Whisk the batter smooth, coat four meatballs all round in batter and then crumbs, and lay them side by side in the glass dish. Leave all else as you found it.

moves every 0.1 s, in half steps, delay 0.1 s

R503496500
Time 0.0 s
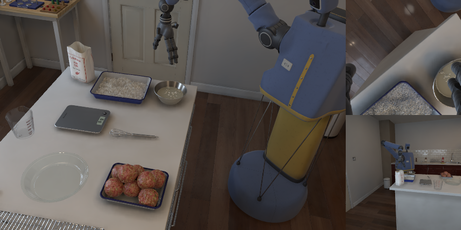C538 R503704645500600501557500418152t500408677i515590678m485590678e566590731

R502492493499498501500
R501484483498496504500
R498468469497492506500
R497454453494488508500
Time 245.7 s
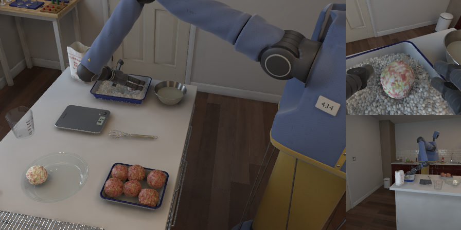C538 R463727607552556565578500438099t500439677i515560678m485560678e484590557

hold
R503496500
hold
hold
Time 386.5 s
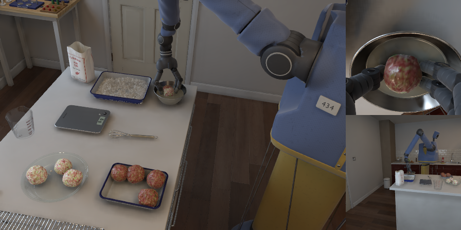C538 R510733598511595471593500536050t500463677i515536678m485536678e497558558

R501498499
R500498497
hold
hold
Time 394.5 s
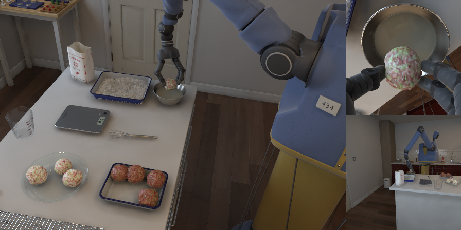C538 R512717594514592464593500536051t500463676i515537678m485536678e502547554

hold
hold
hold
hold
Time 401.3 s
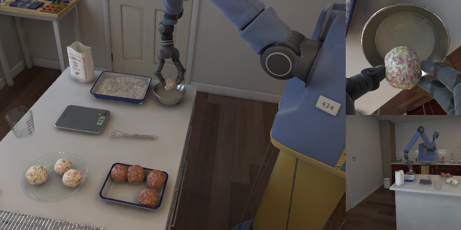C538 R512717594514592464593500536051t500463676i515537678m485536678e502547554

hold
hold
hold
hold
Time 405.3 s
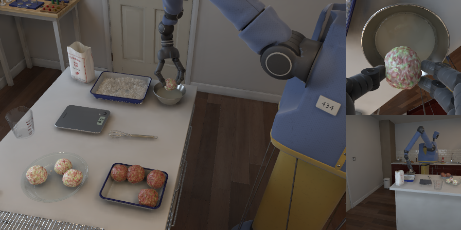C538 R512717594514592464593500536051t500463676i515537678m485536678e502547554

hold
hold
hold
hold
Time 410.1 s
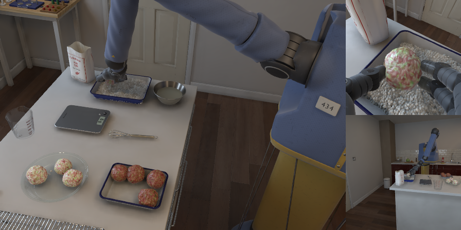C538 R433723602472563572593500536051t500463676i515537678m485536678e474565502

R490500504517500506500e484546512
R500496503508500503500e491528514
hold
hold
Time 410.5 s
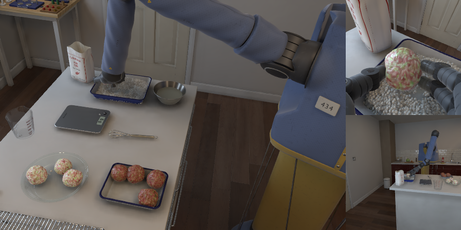C538 R432723603471556577593500536051t500463676i515537678m485536678e473569504

hold
hold
hold
R503496503
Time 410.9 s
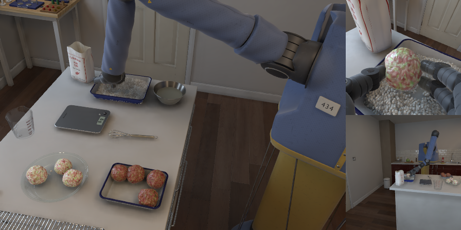C538 R432723603471556577593500536051t500463676i515537678m485536678e473570503

hold
hold
R503496500
hold
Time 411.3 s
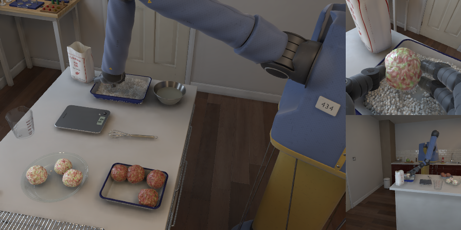C538 R432723603471556577593500536051t500463676i515537678m485536678e473570504

hold
hold
R503508500
R503522500
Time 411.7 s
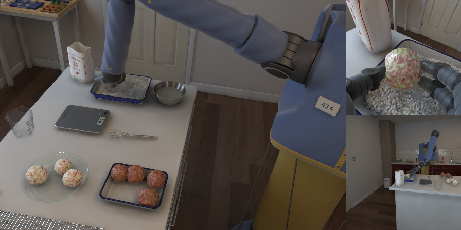C538 R432724603471556577593500536051t500463676i515537678m485536678e473570504

R504540502501500501500e492542556
R504550499e496546578
R504546502494504500500e498538559
R501532504487508495500
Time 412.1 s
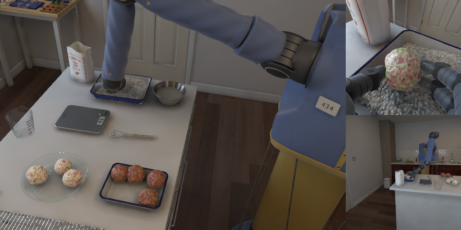C538 R432734603472557577594500535051t500463676i515537678m485536678e472577515

R500510506475518493500
R501496510462528492500
R499490514455532490500
R498490518452532493500
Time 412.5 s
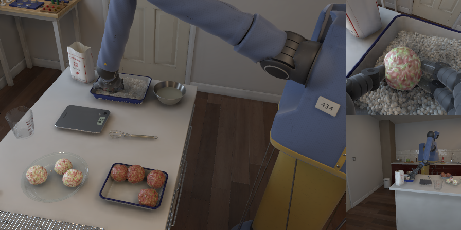C538 R432736605489575565599500517051t500463676i515537678m485536678e477569523

R498490518451532494500
R501490518453532497500
R502490517457530501500
R502492517460528504500
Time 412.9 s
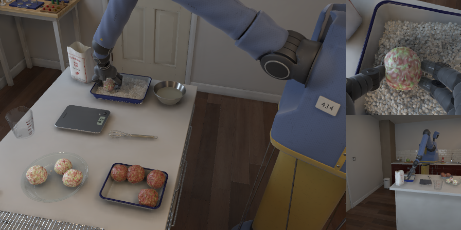C538 R431735608502593537600500493051t500463676i515537678m485536678e484563538

R505494517463526504500
R507494516467522506500
R507496513470520506500
R505496512471520507500
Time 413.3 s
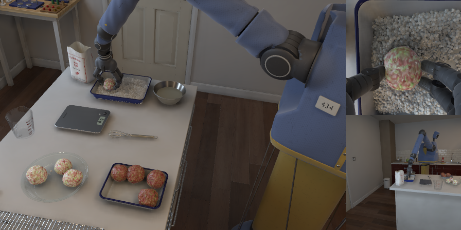C538 R432735610503599513597500476051t500463676i515537678m485536678e491563553

R504496513473520509500
R504494513474518510500
R505496512474518510500
R507496510477518510500
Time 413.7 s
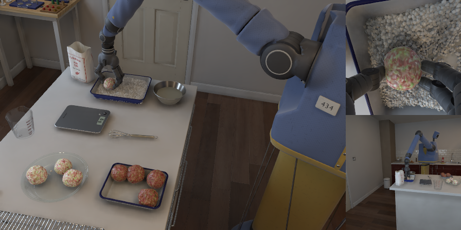C538 R432735613497600493593500462051t500463676i515537678m485536678e499565566

R508498509477518510500
R505496509478516512500
R505496509478516512500
R505496509478518512500
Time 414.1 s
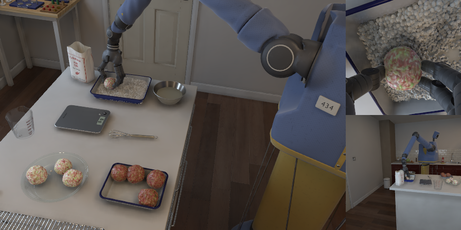C538 R433735614487597479587500451051t500463676i515537678m485536678e507568578

R507498507480518513500
R507498507481516515500
R507498507480516516500
R507498507480518516500
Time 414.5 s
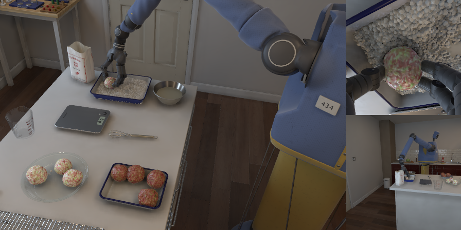C538 R433735616474591467580501440051t500463676i515537678m485536678e516573590

R507498507480518516500
R508498506481518518500
R507498504481518518500
R507498504481520521500e548552551
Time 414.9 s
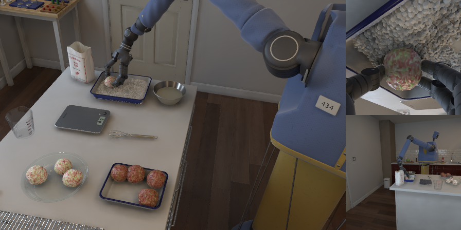C538 R434735617459581459571500429051t500463676i515537678m485536678e528579601

R508498506481520521500e550556551
R507500504482518519500e553556549
R506500503487516518500
R504500499492510512500
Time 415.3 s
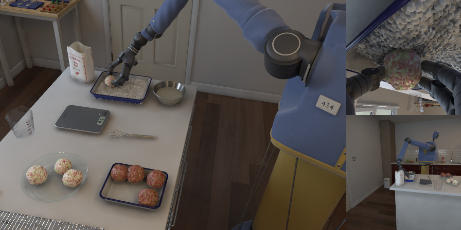C538 R435735619442569456561500420051t500463676i515537678m485536678e539586611

R501496499497504506500
hold
hold
hold
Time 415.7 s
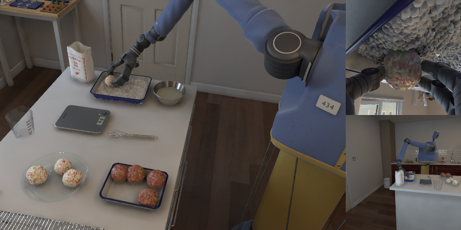C538 R435735619440567456559500419051t500463676i515537678m485536678e541587612

hold
R502496496
R502496493
hold
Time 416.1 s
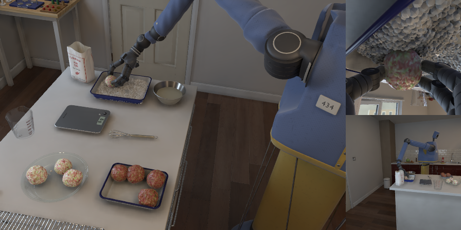C538 R435735619440567456559500419051t500463676i515537678m485536678e541587612

hold
R500498497
hold
hold
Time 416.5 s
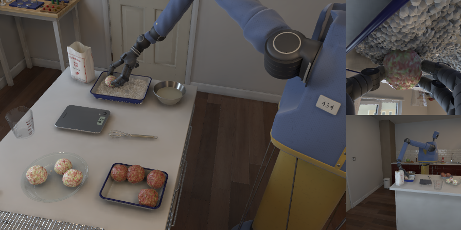C538 R435735619440567456559500419051t500463676i515537678m485536678e541587612

hold
hold
hold
R500496497t500502500i500498500m500499500
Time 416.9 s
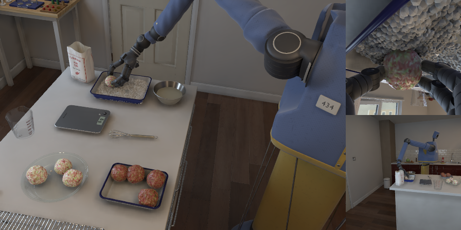C538 R435735619440567456559500419051t500463676i515537678m485536678e541587612

R500494497t500492501i500507501m500508501
R502492496t500481501i500518501m500519501
Rt500478500i500521500m500523500
R500492497i500517499
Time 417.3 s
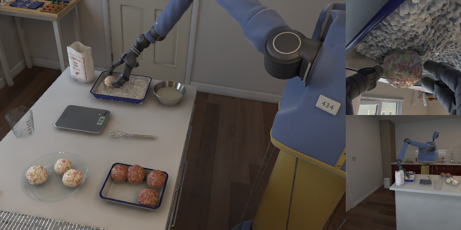C538 R435734618440567456559500419080t500448677i515551679m485550679e541587612

R500492497501500499500t500491499
R500488497509492489500e485492490
R497486497518484478500e475476479
R493482496525478471500e463462466
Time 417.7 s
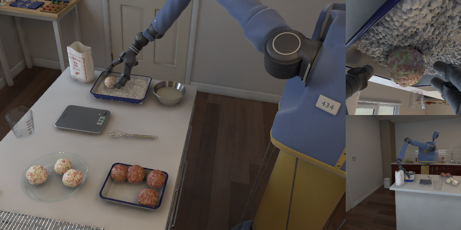C538 R435733618448574457564500423098t500439676i515559678m485559678e539582609

R493480493531476469500e448458456
R493482493532476467500e435460445
R495482494534476469500e429468441
R495484494534476472500e430474439
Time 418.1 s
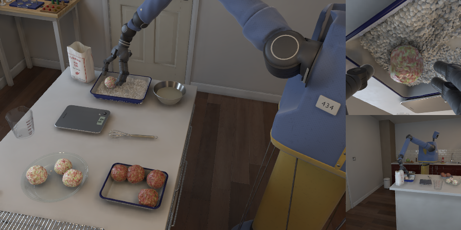C538 R434730618473591469577501436098t500439676i515560678m485559678e529570599

R496484493535476473500e431480438
R497486491536476474500e431488438
R497486491538476476500e431494438
R495488491546472476500e429504438
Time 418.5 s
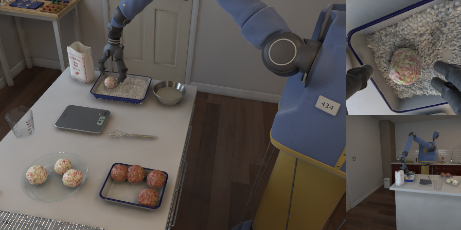C538 R434728618494599491587500451098t500439676i515560678m485559678e518564587

R496492490553468475500e429518441
R499496487555468477500e434534452
R499496490555470479500e441542462
R500498492554470485500e437542455
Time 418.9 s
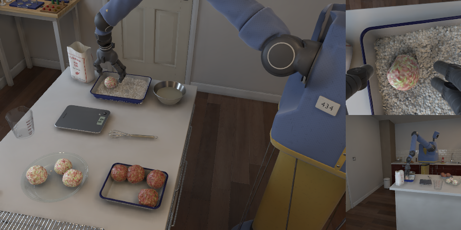C538 R433726617507596528596501472098t500439676i515560678m485559678e507566577

R503502492554470488500
R503506492561468489500
R503506492568464494500
R503508492562466497500
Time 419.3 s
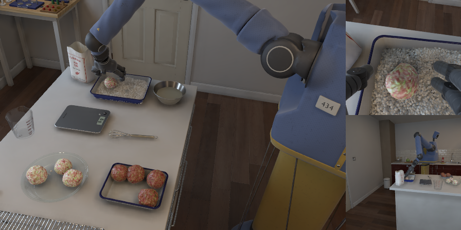C538 R433727616502575567600500497098t500439676i515560678m485560678e495573566

R503504494550472500500
R504502499532482503500
hold
hold
